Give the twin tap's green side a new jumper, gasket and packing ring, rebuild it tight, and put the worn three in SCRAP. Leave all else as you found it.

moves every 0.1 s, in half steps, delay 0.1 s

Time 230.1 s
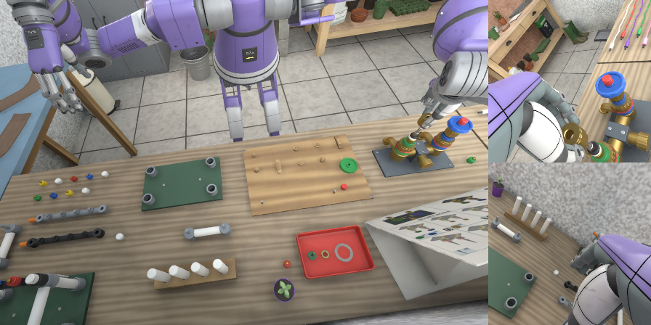C558 R396588361500600500514500401096t515488623i521606624m504606625r487607622e372600422 L605620349500600500443500418024t515473624i524435626m506433625r490457556e606559398

hold
hold
hold
L500510500
L502522501
L501536503
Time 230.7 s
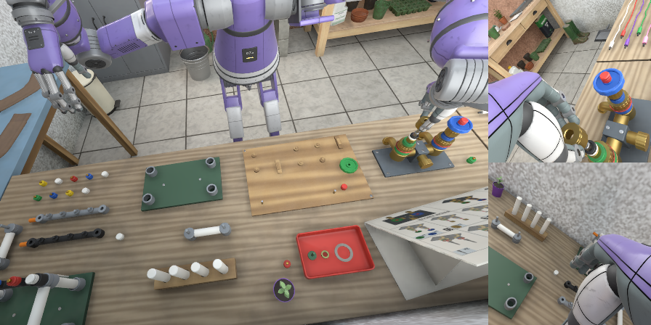C558 R396588361500600500514500401096t515488623i521606624m504606625r487607622e372600422 L605623349500600500444500417024t515473624i524435626m506433625r490457556e606560398

L500540500
L500540500
L500534500
L500528500
L500522500499502502500
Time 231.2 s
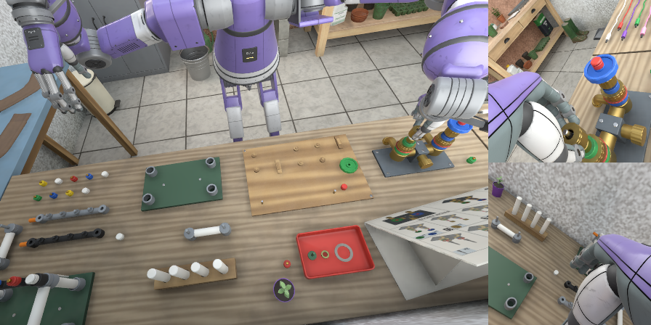C558 R396588361500600500514500401096t515488623i521606624m504606625r487607622e372600422 L605632349500600500444500417024t515473624i524435626m506433625r490457556e606564397

L500510500499522502500
L500502500500548500500e507490514
L500502500500578500500
L500502500500600500500
L500502500500610500500
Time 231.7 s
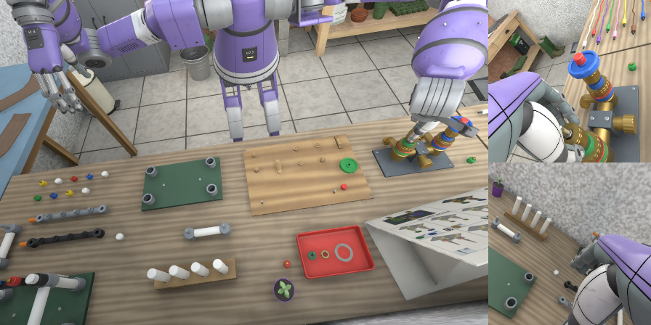C558 R396588361500600500514500401096t515488623i521606624m504606625r487607622e372600422 L605635349500600500421500438024t515473624i524435626m506433625r490457556e608564400

L500502500500614500500t502483495i498508497m500507498
L497502501499614502500e549544598
L499502502499614502500
L501502503498612499500
L502502501498614499500
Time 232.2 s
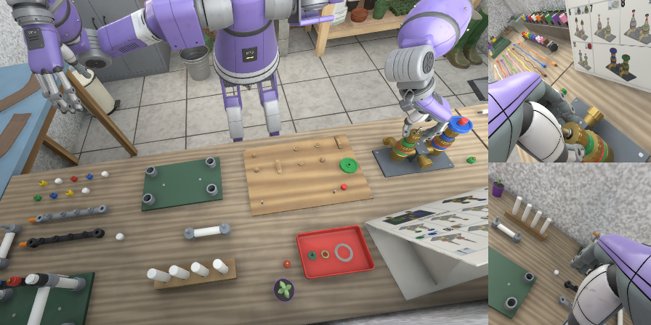C558 R396588361500600500514500401096t515488623i521606624m504606625r487607622e372600422 L605635349499600501405499531024t515473624i524434625m506433625r490457556e619570421

L502502501500612500500
L502502501500614500500
L502502501499606502500
L502502501499596502500
L502502501499590502500
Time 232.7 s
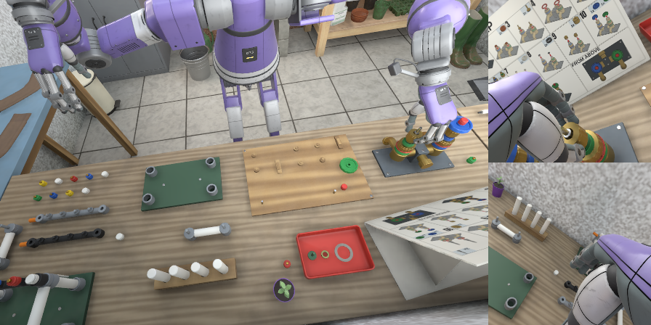C558 R396588361500600500514500401096t515488623i521606624m504606625r487607622e372600422 L605635350501600501474500596024t516473624i523434625m506433625r490457556e622582444

L502502501499590502500t500484496
L502502501500592500500
L502502501500596500500
L502502501500598500500
L503502499500602500500
